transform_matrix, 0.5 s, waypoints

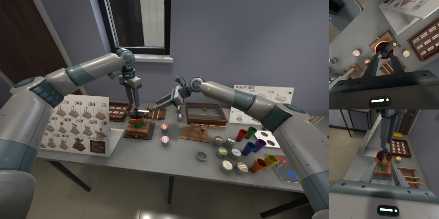R 665 108 253, 4 82 -57, 100 -5 0, 56. L 669 246 256, 0 0 -100, 50 87 0, 42. Base. Camera 143 9 637, 78 8 -62, 10 -100 0
right matrix: 0.029 0.999 0.039 0.665 0.574 -0.048 0.818 0.108 0.818 -0.001 -0.575 0.253; gripper: 0.056
left matrix: -0.867 0.499 -0.002 0.669 0.499 0.867 0.003 0.246 0.003 0.001 -1.000 0.256; gripper: 0.042
base: 0.000 0.000 0.000

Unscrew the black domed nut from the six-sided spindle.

right matrix: 0.029 0.999 0.038 0.671 0.574 -0.048 0.817 0.153 0.818 -0.001 -0.575 0.220
left matrix: -0.867 0.499 -0.002 0.672 0.499 0.867 0.002 0.245 0.003 0.001 -1.000 0.216
